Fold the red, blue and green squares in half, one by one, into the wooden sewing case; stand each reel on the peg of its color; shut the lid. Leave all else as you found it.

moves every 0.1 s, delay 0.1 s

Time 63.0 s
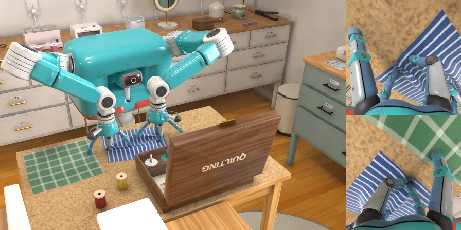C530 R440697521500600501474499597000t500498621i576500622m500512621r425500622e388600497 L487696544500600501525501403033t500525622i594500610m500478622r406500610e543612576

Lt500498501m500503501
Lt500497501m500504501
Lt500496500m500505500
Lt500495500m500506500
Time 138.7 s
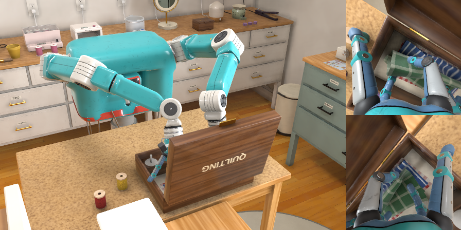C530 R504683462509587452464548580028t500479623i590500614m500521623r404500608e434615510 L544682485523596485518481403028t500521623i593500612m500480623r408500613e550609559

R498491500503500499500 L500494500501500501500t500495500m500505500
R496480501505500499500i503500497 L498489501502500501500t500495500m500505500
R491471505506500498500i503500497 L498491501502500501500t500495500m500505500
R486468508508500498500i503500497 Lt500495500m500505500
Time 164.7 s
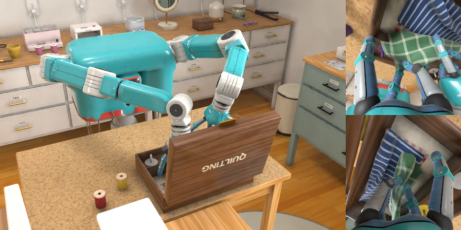C530 R508684474505598482477518596000t500493626i575500622m500506627r425500622e441626514 L531667501477596517519521404000t500506625i576500622m500494628r425500622e556610563

Re499504498
R501498499501500500500
R499493500503500501500 L502500500501500499500
R498487502504500502500 L503499500501501498500
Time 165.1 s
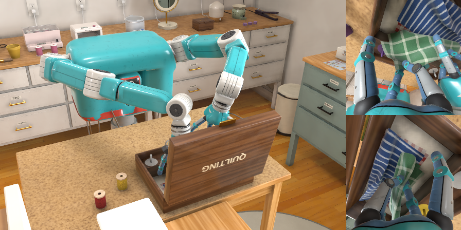C530 R508683475505599483477517596000t500493626i575500622m500506627r425500622e441627513 L531667501477596517519521404000t500506625i576500622m500494628r425500622e556610563

R497483504505500502500 L503498500501501498500
R497482505505500502500 L503498500501500498500
R496484504505500502500 L503498500502500497500
R497486505506500501500e499499499 L504499500502501497500e497498499
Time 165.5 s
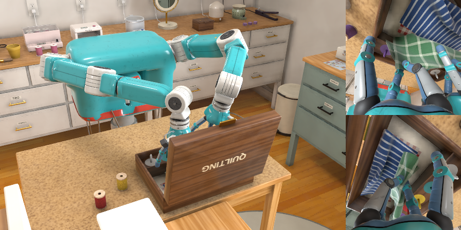C530 R506676477502599490477510597000t500493626i575500622m500506627r425500622e441624515 L533667502480596519519522405000t500506625i576500622m500494628r425500622e555610562

R497487505506500501500 L504499500501501498500e498497500
R496489506506500502500 L504499500501500498500
R497491508506500502500 L503499500501500498500
R497492507506500501500 L503500500501500498500
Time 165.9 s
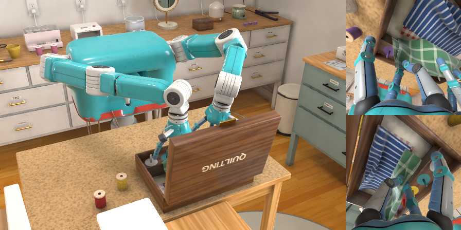C530 R504672480500600499477501597000t500493626i575500622m500506627r425500622e442624515 L534667502484596521519524405000t500506625i576500622m500494628r425500622e554609562

R497493506506500501500 L503500500501500497500
R497493507506500501500 L503500500502500497500
R497493507505500501500 L503500500
R497494506504500500500 L503500500501501499500
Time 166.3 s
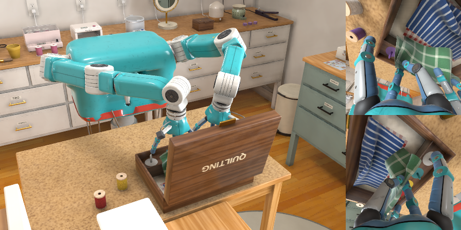C530 R502669484499600507477492597000t500493626i575500622m500506627r425500622e441622515 L535667503487597523520525405000t500506625i576500622m500494628r425500622e553609561

R499496503503500500500
hold
hold
hold
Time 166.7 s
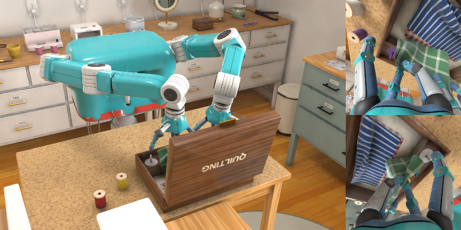C530 R501667485499599511477489597000t500493626i575500622m500506627r425500622e439622513 L535667503488597523520525405000t500506625i576500622m500494628r425500622e553609561

hold
hold
hold
hold
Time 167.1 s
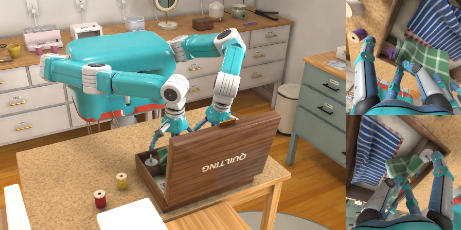C530 R501667485499599511477489597000t500493626i575500622m500506627r425500622e439622513 L535667503488597523520525405000t500506625i576500622m500494628r425500622e553609561

hold
hold
hold
hold
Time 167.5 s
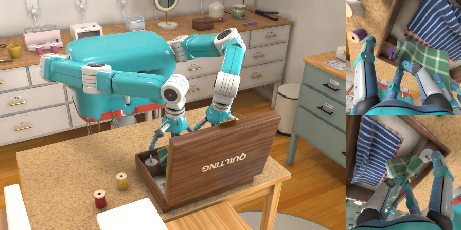C530 R501667485499599511477489597000t500493626i575500622m500506627r425500622e439622513 L535667503488597523520525405000t500506625i576500622m500494628r425500622e553609561

hold
hold
hold
hold
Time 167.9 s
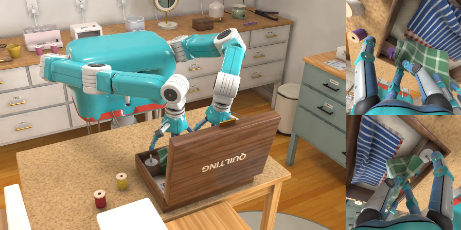C530 R501668485499599511477489597000t500493626i575500622m500506627r425500622e439622513 L535667503488597523520525405000t500506625i576500622m500494628r425500622e553609561

hold
hold
hold
hold
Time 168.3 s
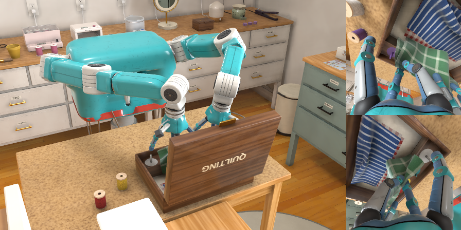C530 R501668485499599511477489597000t500493626i575500622m500506627r425500622e439622513 L535667503488597523520525405000t500506625i576500622m500494628r425500622e553609561

hold
hold
hold
hold
